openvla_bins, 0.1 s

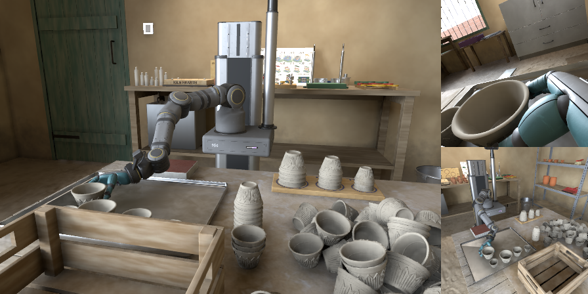R -355 137 841, -32 61 -73, -94 -9 34, 80, tips 12 -8 104, 17 83 106, 3 87 106. Base. Camera 379, 0 -97 -25

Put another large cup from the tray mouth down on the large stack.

128 128 128 128 128 128 255 128 128 128 128 128 128 128 128 128 128 128 128
